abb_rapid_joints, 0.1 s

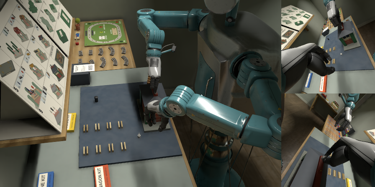R joints 89 32 -82 126 73 -60 22, 354 15 190, 2 4 -100, 26 97 5, 0, tips 14 38 124, 16 56 125, 6 44 67. L joints 100 83 -89 124 107 -56 -22, 396 264 212, 3 -5 -100, -50 86 -6, 25, tips 15 -27 124, 21 -67 126, 4 -67 125. Torso joints 327. Base. Camera 562 1007 915, -12 -80 -60, -99 15 -1
T_ROB_R: MoveAbsJ [89.2,31.8,-82.0,126.4,73.4,-59.8,21.7], vmax, fine, tool0;
T_ROB_R: g_MoveTo 0.0;
T_ROB_R: Set_thumb [14.1,37.8,123.8];
T_ROB_R: Set_index [16.1,55.6,125.4];
T_ROB_R: Set_middle [6.1,44.0,67.0];
T_ROB_L: MoveAbsJ [100.3,82.7,-89.2,124.5,107.1,-55.6,-21.6], vmax, fine, tool0;
T_ROB_L: g_MoveTo 24.9;
T_ROB_L: Set_thumb [14.7,-26.8,124.1];
T_ROB_L: Set_index [21.2,-66.6,125.5];
T_ROB_L: Set_middle [3.9,-66.8,125.4];
Set_torso [327.2];
Set_base [0.0,0.0,0.0];

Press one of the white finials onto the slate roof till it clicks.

T_ROB_R: MoveAbsJ [88.5,31.8,-82.8,126.4,72.6,-59.7,21.7], vmax, fine, tool0;
T_ROB_R: Set_thumb [15.8,43.4,122.2];
T_ROB_R: Set_index [17.1,49.6,123.5];
T_ROB_R: Set_middle [6.6,43.9,65.9];
T_ROB_L: MoveAbsJ [100.3,82.6,-89.1,124.4,107.2,-55.7,-21.6], vmax, fine, tool0;
T_ROB_L: g_MoveTo 25.2;
T_ROB_L: Set_thumb [14.8,-26.5,124.1];
T_ROB_L: Set_middle [3.9,-66.9,125.3];
Set_base [-0.1,0.0,0.0];
